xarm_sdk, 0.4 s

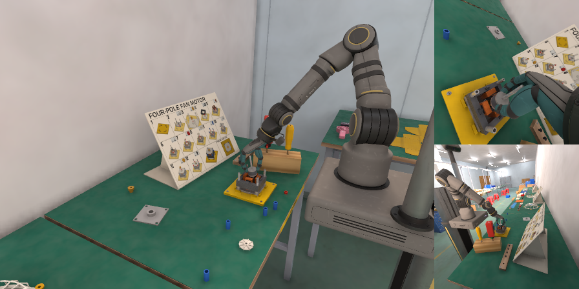R 401 -1 91, -12 -3 -99, 92 37 -12, 24, tips 12 22 104, 21 59 105, 6 58 105. Base. Camera 82 858 577, 43 -81 -40, -88 -48 1
arm.set_servo_cartesian([400.5, -1.3, 90.7, -172.9, -0.7, 111.7])
arm.set_gripper_position(258)
arm.move_thumb(12.4, 21.5, 104.4)
arm.move_index(20.6, 58.9, 105.5)
arm.move_middle(5.7, 58.3, 105.0)
base.move(0.0, 0.0, 0.0)

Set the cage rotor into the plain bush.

arm.set_servo_cartesian([402.5, 0.8, 87.3, -172.0, 0.1, 111.7])
arm.set_gripper_position(103)
arm.move_thumb(13.3, 35.3, 100.6)
arm.move_index(18.8, 52.4, 104.0)
arm.move_middle(5.5, 51.8, 102.9)
base.move(-0.2, -0.2, 0.0)
